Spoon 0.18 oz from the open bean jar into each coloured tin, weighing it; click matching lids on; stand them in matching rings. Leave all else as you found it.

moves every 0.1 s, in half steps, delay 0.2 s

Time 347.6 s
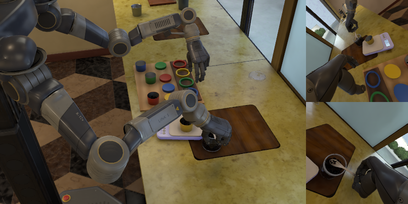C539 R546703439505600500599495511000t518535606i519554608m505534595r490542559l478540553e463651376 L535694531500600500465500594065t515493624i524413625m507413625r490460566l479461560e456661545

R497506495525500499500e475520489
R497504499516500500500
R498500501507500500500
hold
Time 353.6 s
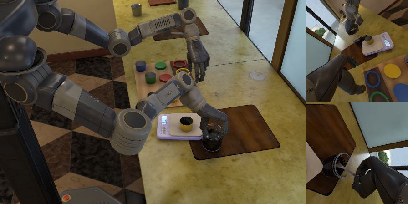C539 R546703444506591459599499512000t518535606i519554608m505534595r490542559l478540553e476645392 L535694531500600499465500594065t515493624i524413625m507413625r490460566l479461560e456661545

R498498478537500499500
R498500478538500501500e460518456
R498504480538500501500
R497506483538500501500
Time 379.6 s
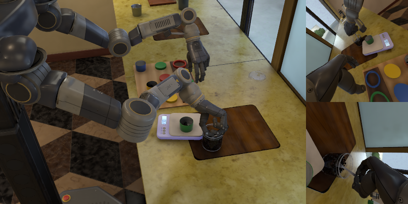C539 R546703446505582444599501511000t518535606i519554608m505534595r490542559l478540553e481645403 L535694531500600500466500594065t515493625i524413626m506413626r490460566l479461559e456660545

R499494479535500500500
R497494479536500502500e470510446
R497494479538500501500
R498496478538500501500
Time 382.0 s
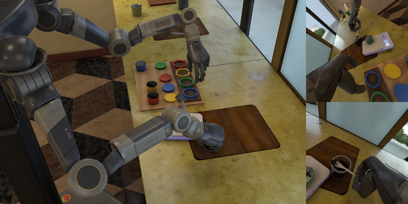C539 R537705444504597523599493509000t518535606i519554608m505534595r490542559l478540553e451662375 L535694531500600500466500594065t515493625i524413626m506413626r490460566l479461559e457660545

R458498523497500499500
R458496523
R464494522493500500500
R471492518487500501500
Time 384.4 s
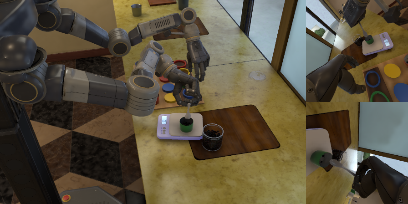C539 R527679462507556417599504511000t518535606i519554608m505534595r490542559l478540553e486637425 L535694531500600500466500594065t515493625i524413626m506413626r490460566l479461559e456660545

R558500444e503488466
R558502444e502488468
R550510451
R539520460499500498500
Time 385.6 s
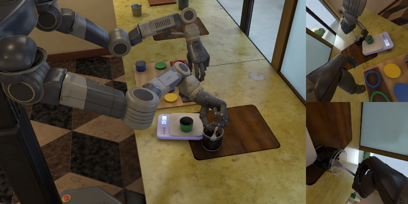C539 R546696446507558419599503511000t518535606i519554608m505534595r490542559l478540553e484642416 L535694531500600500466500594065t515493625i524413626m506413626r490460566l479461559e456661545

R498522497538500501500
R497518495538500501500
R498510492538500501500
R498502489536498502500
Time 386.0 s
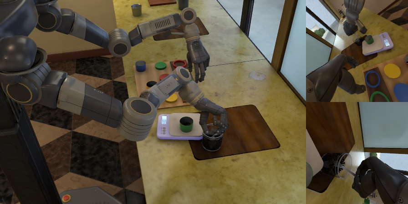C539 R546703447506579439599501511000t518535606i519554608m505534595r490542559l478540553e481646405 L535694531500600500466500594065t515493625i524413626m506413626r490460566l479461559e457661545

R497498483535498500500e476508444
R497494479535500500500m501500501
R498494478538500501500m501500502
R498496478538500501500
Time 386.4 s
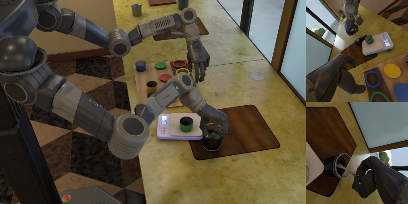C539 R546704445506591460599498512000t518535606i519554608m505534595r490542559l478540553e475649392 L535694531500600500466500594065t515493625i524413626m506413626r490460566l479461559e457661545

R498496478536500502500
R499498479536500502500
R499502482537500499500m499500500e459522466
R497504483537500499500
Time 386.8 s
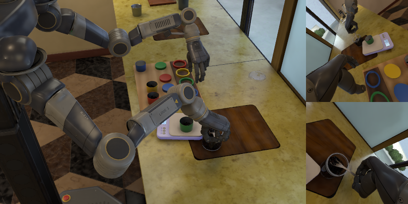C539 R546703440505599491599496511000t518535606i519554608m506534596r490542559l478540553e465654382 L535694531500600500466500594065t515493625i524413626m506413626r490460566l479461559e457661545

R497506488536500502500
R498506492533500501500
R497506495526500501500
R498504497516500500500
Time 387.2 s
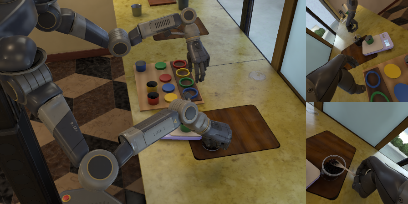C539 R546704439505599515599494509000t518535606i519554608m505534596r490542559l478540553e456659376 L535694531500600500466500594065t515493625i524413626m506413626r490460566l479461559e457660545

hold
R498498501503500501500
hold
hold
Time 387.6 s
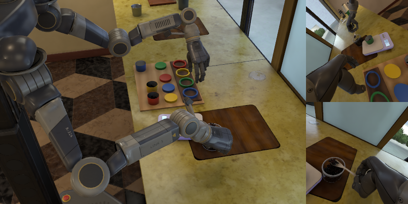C539 R546705439505596526599493509000t518535606i519554608m505534596r490542559l478540553e454661376 L535694531500600500466500594065t515493625i524413626m506413626r490460566l479461559e457660545

hold
hold
hold
R491498505
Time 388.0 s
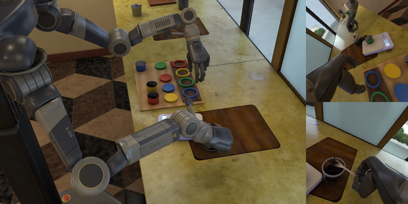C539 R546705439505596526599493509000t518535606i519554608m505534596r490542559l478540553e454661376 L535694531500600500466500594065t515493625i524413626m506413626r490460566l479461559e457660545

R485498509497500499500
R473498514
R465498519497500499500e492506498
R461496521497500499500e492506498
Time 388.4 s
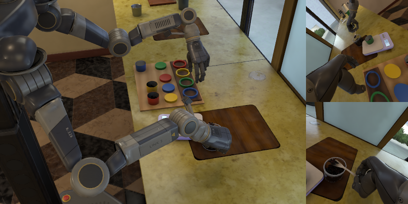C539 R544705440505597525599493509000t518535606i519554608m505534596r490542559l478540553e452662376 L535694531500600500466500594065t515493625i524413626m506413626r490460566l479461559e457660545

R460496522496500500500e491508501
R460496522e492510502
R460498522498500501500
R460498522496500500500
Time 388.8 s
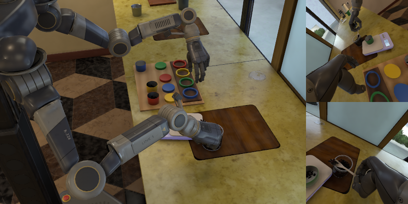C539 R535705445505597523599493509000t518535606i519554608m505534596r490542559l478540553e450664375 L535694531500600500466500594065t515493625i524413626m506413626r490460566l479461559e457661545

R461496524496498500500
R464494522493498500500
R468494517488500500500
R476490514479500501500
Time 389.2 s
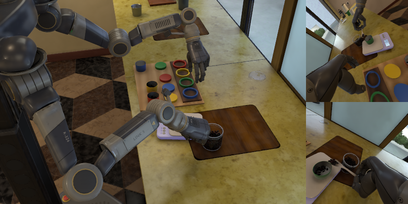C539 R527704449505598519599493510000t518535606i519554608m505534596r490542559l478540553e448667376 L535694531500600500466500594065t515493625i524413626m506413626r490460566l479461559e457661545

R487486513472500500500
R496482512468500501500e561466524
R497480511463500501500e568460531
R498478513460500499500e569460540
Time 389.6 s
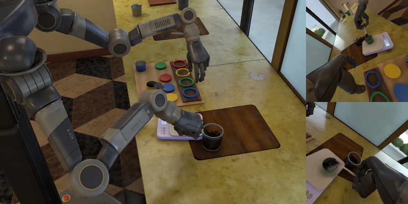C539 R524702451505600503599495511000t518535606i519554608m505534596r490542559l478540553e457663380 L535694531500600500466500594065t515493625i524413626m506413626r490460566l479461559e457660545

R499476517460500499500e568460550
R498474520458500500500e566460563
R496472524455500499500e563458574
R496472528452500498500e559456586
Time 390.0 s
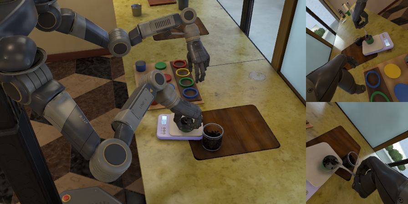C539 R524696454505595469599498512000t518535606i519554608m505534596r490542559l478540553e471654391 L535694531500600500466500594065t515493625i524413626m506413626r490460566l479461559e457660545

R498472532451500499500
R497476534451500499500
R497478534452500498500
R496484533458500500500
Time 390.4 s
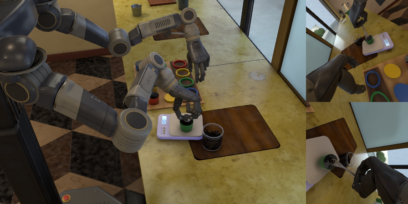C539 R524690458506580440599501512000t518535606i519554608m505534596r490542559l478540553e482645411 L535694531500600500466500594065t515493625i524413626m506413626r490460566l479461559e456660545

R496488528465500500500
R498484515477498500500
R498478504488498500500
R505470492495500499500
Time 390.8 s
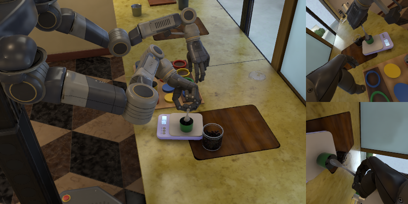C539 R524686465507557418599505511000t518535606i519554608m505534596r490542559l478540553e484642427 L535694531500600500466500594065t515493625i524413626m506413626r490460566l479461559e456660545

R513464483497500499500e509476495
R528472469e508476479
R542486458498500501500e505484469
R550496451e503490466
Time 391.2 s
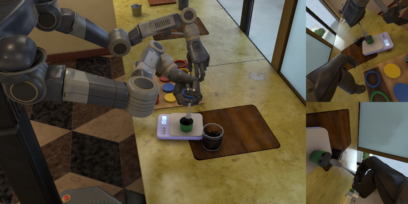C539 R526680462507554416599505511000t518535606i519554608m505534596r490542559l478540553e486637425 L535694531500600500466500594065t515493625i524413626m506413626r490460566l479461559e456661545

R554500446e502494468
R554502446499500498500e500494469
R550506451
R538520466
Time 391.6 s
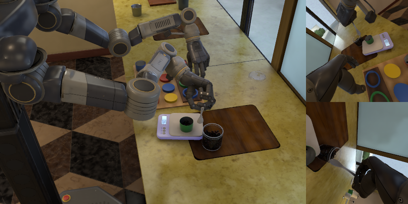C539 R538679452506554416599505510000t518535606i519554608m505534596r490542559l478540553e486635417 L535694531500600500466500594065t515493625i524413626m506413626r490460566l479461559e456661545

R524534478
R511546491
R501550502
R497544507507500500500
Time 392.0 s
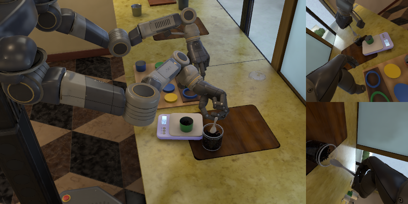C539 R546686445506553416599505510000t518535606i519554608m505534596r490542559l478540553e485638416 L535694531500600500466500594065t515493625i524413626m506413626r490460566l479461559e456661545

R496538505516500500500
R498532497525500499500e493512474
R498526492532498499500
R498520492538498501500
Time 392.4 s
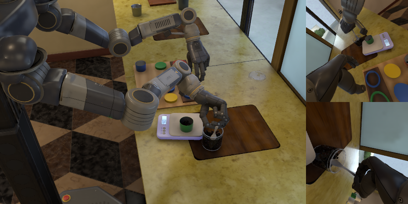C539 R546695446506560420599504511000t518535606i519554608m505534596r490542559l478540553e484643414 L535694531500600500466500594065t515493625i524413626m506413626r490460566l479461559e456661545

R496520493538500501500
R498516492538500501500
R498510492538500501500
R497504488538500501500e474514448
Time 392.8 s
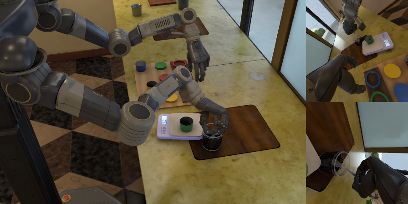C539 R546701445506580440599501512000t518535606i519554608m505534596r490542559l478540553e480647402 L535694531500600500466500594065t515493625i524413626m506413626r490460566l479461559e457661545

R499498482538500501500e471512448
R498498480538500501500e466518448
R498500480538500501500e462524453
R499500479538500501500e460524456
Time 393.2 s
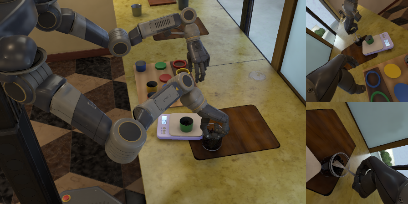C539 R546702443506595469599498512000t518535606i519554608m505534596r490542559l478540553e473651390 L535694531500600500466500594065t515493625i524413626m506413626r490460566l479461559e456661545

R498502480538500501500e457524460
R497504483537500499500e457526467
R498506485537500499500
R498508489536500502500
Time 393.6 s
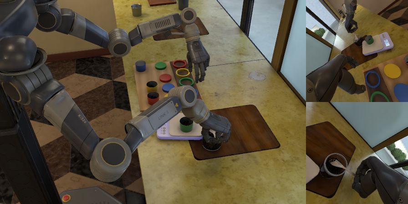C539 R546703440505600494599496511000t518535606i519554608m505534596r490542559l478540553e463656380 L535694531500600500466500594065t515493625i524413626m506413626r490460566l479461559e457661545

R498510492533500501500
R498506497525500499500
R497504499516500500500
hold
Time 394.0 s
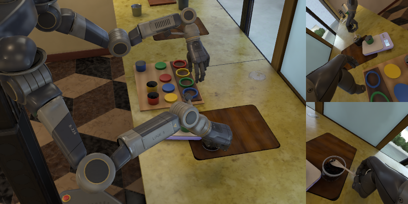C539 R546705439505598519599493510000t518535606i519554608m505534596r490542559l478540553e455662377 L535694531500600500466500594065t515493625i524413626m506413626r490460566l479461559e457661545

hold
R498498501500500500500
hold
hold
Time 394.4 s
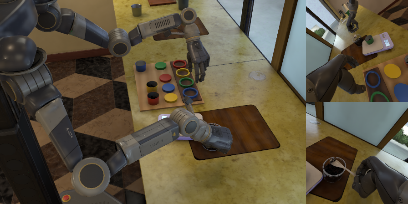C539 R546705439505597524599493509000t518535606i519554608m505534596r490542559l478540553e454663377 L535694531500600500466500594065t515493625i524413626m506413626r490460566l479461559e457660545

R497498499
hold
hold
R491498505
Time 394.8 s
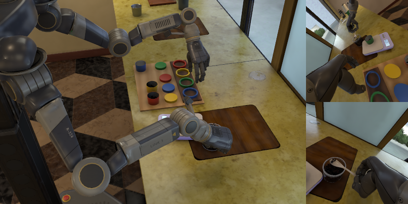C539 R546705439505597524599493509000t518535606i519554608m505534596r490542559l478540553e454663377 L535694531500600500466500594065t515493625i524413626m506413626r490460566l479461559e457661545

R484498508
R473496514497500499500
R465496519e492504498
R460498522497500499500
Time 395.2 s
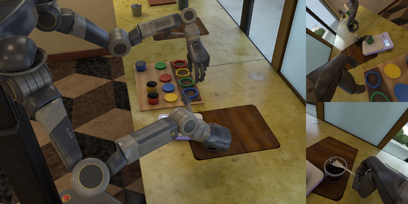C539 R543705441505597524599493509000t518535606i519554608m505534596r490542559l478540553e452664377 L535694531500600500466500594065t515493625i524413626m506413626r490460566l479461559e457661545

R460498522
R458496523498500501500
R457496521498500501500
R460496522497500499500
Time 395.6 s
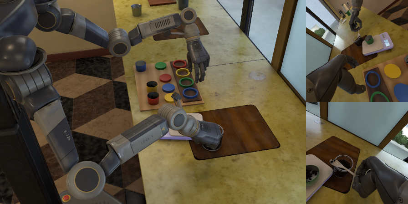C539 R536705445505597522599492509000t518535606i519554608m505534596r490542559l478540553e449666377 L535694531500600500466500594065t515493625i524413626m506413626r490460566l479461559e457660545

R460498522496498500500
R463494520491498501500
R471490518486500499500e518494506
R480488514477500500500e539480511
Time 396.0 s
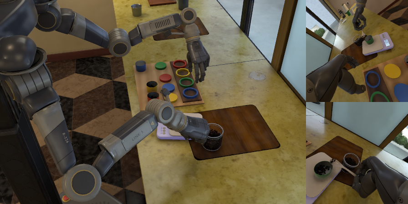C539 R527704449505598519599493510000t518535606i519554608m505534596r490542559l478540553e446669378 L535694531500600500466500594065t515493625i524413626m506413626r490460566l479461559e457660545

R490484511468500501500e558472519
R497480511462500499500e568466527
R498478513462500499500
R498476515460500499500
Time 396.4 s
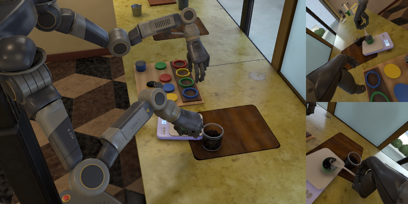C539 R524701451505600500599495511000t518535606i519554608m505534596r490542559l478540553e457664382 L535694531500600500466500594065t515493625i524413626m506413626r490460566l479461559e457660545

R497474518457500498500
R497472523453500500500
R498472527451500499500e567452581
R498472532451500499500e559452590
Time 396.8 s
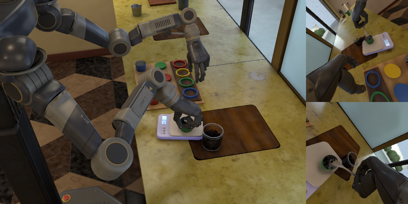C539 R524695454506593464599498512000t518535606i519554608m505534596r490542559l478540553e472655394 L535694531500600500466500594065t515493625i524413626m506413626r490460566l479461559e457660545

R497474534451500499500e546458596
R496476535451500499500
R496480535452500498500
R496486528462500499500
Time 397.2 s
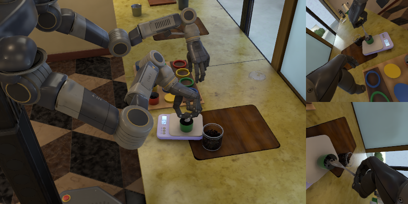C539 R524689460507573431599502512000t518535606i519554608m505534596r490542559l478540553e482646415 L535694531500600500466500594065t515493625i524413626m506413626r490460566l479461559e457661545

R498488520474500499500
R500480507486498499500
R502468496
R513466483497500499500
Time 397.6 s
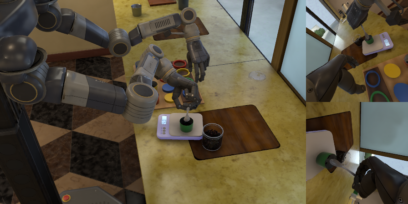C539 R524685465507556418599504511000t518535606i519554608m505534596r490542559l478540553e484643427 L535694531500600500466500594065t515493625i524413626m506413626r490460566l479461559e457661545

R525470471
R541482459498500501500e506480471
R552494450e504484465
R558500444499500498500e502490464
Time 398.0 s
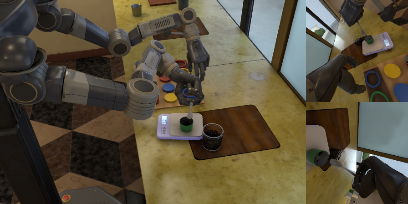C539 R528679460507554416599505512000t518535606i519554608m505534596r490542559l478540553e485638423 L535694531500600500466500594065t515493625i524413626m506413626r490460566l479461559e457660545

R558504444499500498500e500494469
R548510452
R538520463
R523536479
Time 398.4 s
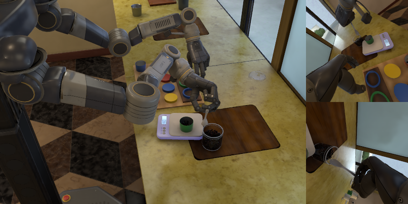C539 R543680448507554416599505511000t518535606i519554608m505534596r490542559l478540553e485637416 L535694531500600500466500594065t515493625i524413626m506413626r490460566l479461559e456660545

R509548495
R501552506
R499548510
R496542509509500499500
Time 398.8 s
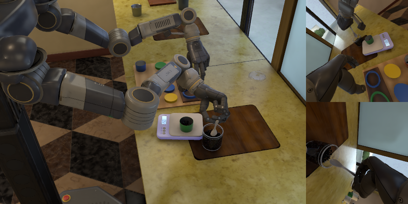C539 R546688445507554416599505511000t518535606i519554608m505534596r490542559l478540553e484642416 L535694531500600500466500594065t515493625i524413626m506413626r490460566l479461559e456661545

R496536505519500500500e495512491
R498530497526500501500
R499526494533500501500
R497522495538500501500
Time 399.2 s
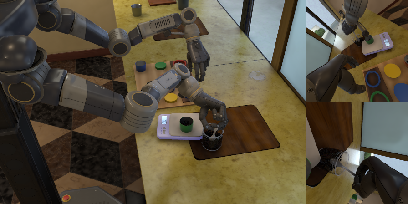C539 R546699447507563423599504512000t518535606i519554608m505534596r490542559l478540553e483645415 L535694531500600500466500594065t515493625i524413626m506413626r490460566l479461559e456660545

R497518495539500500500
R498510492537500499500
R498502489535500500500
R498496485536498502500e476510444
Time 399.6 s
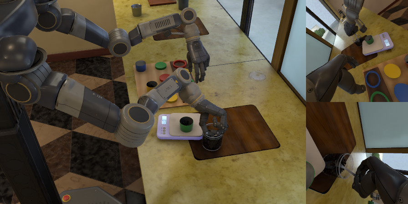C539 R546703447506581441599501512000t518535606i519554608m505534596r490542559l478540553e478650403 L535694531500600500466500594065t515493625i524413626m506413626r490460566l479461559e456660545

R498494480538498501500e472510442
R498494478538500501500
R498496478536500502500
R498496478535500500500
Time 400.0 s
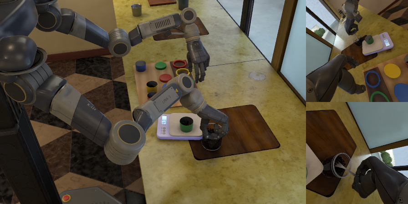C539 R546703444506594466599498513000t518535606i519554608m505534596r490542559l478540553e472653390 L535694531500600500466500594065t515493625i524413626m506413626r490460566l479461559e457661545

R497498479535500500500
R498502480538500501500
R497504483538500501500e460522473
R497506488535500500500e464518479
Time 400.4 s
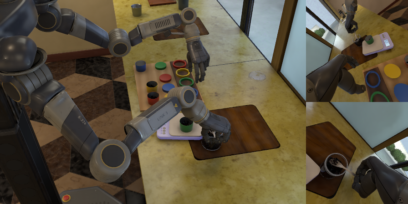C539 R546703441506600493599495512000t518535606i519554608m505534596r490542559l478540553e462659382 L535694531500600500466500594065t515493625i524413626m506413626r490460566l479461559e457661545

R499506491533500501500
R499506494526500501500
R496504498516500500500
R497500502509500499500
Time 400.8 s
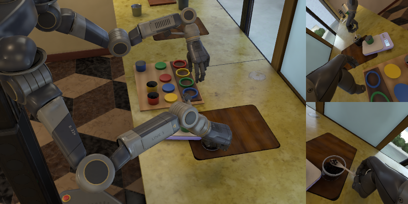C539 R546705439505598521599493510000t518535606i519554608m505534596r490542559l478540553e454663378 L535694531500600500466500594065t515493625i524413626m506413626r490460566l479461559e457660545

hold
hold
hold
hold
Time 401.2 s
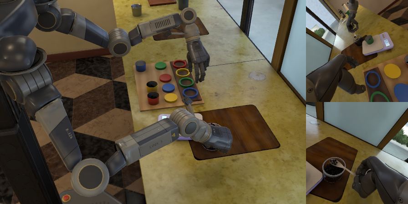C539 R546705439505597525599492510000t518535606i519554608m505534596r490542559l478540553e453664378 L535694531500600500466500594065t515493625i524413626m506413626r490460566l479461559e457660545

hold
L492500484500496500500
L488500461500492500500
L482506431500480500500
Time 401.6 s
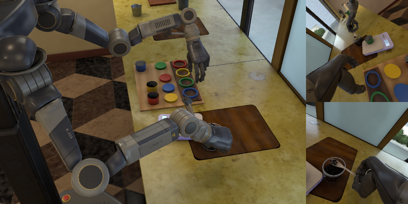C539 R546705439505597525599492510000t518535606i519554608m505534596r490542559l478540553e453664378 L535694529500600500465500594065t515493625i524413626m506413626r490460566l479461559e456662545

L476510405500468500500
L473514390500458500500
L472516384500454500500
L470518385500452500500
